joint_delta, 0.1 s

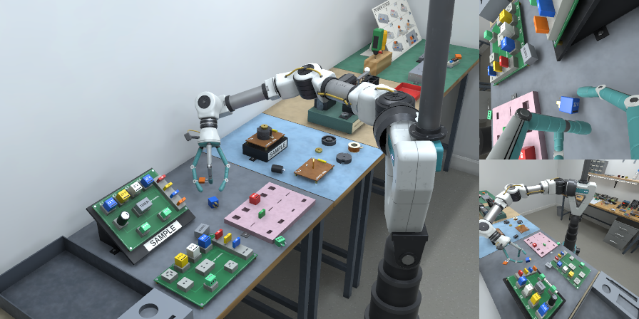R joints 87 57 -108 59 -40 79 -109, 594 -305 68, -10 64 -76, 10 -75 -65, 65, tips 0 41 170, 33 19 200, -33 18 200. Torso joints 327. Base. Camera 306 1233 1118, 10 -85 -52, -99 -11 -2

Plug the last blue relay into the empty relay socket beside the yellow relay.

R479399494324513652338501t500500500i500500500m500500500 B500500500
